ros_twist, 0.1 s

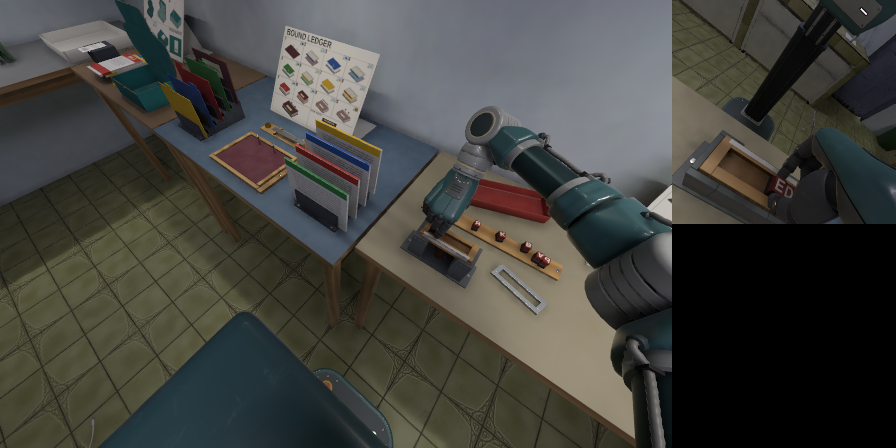R 517 65 104, 5 -1 -100, -100 2 -5, 8, tips 15 31 124, 16 63 125, 7 45 62, -10 42 56, -22 42 51. Base. Camera 111 45 573, 45 38 -81, 63 -77 0

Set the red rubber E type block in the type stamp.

twist: {linear: {x: 0.000, y: 0.000, z: 0.000}, angular: {x: 0.00, y: 0.00, z: 0.00}}
gripper: {position: 0.011}
thumb: {thumb_x: 0.000, thumb_y: -0.022, thumb_z: 0.000}
index: {index_x: -0.012, index_y: 0.025, index_z: 0.001}
middle: {middle_x: 0.000, middle_y: 0.000, middle_z: 0.000}
ring: {ring_x: 0.000, ring_y: 0.000, ring_z: 0.000}
little: {little_x: 0.000, little_y: 0.000, little_z: 0.000}
cmd_vel: {linear: {x: 0.000, y: 0.000}, angular: {z: 0.00}}
